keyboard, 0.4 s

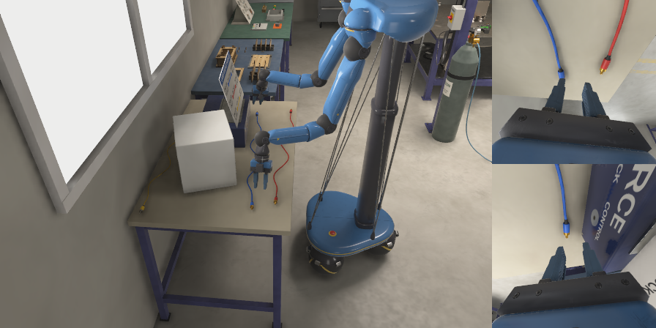R 21 1169 2304, -22 92 32, -97 -18 -16, 34. L 18 1176 1464, -7 94 -34, 97 -1 -25, 34. Base. Camera 1269, -2 58 81, 100 4 0

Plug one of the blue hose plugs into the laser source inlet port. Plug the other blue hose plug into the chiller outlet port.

R> a1 f15 s3 i3 e11 j2 L> a38 f14 s28 k3 q10 j1
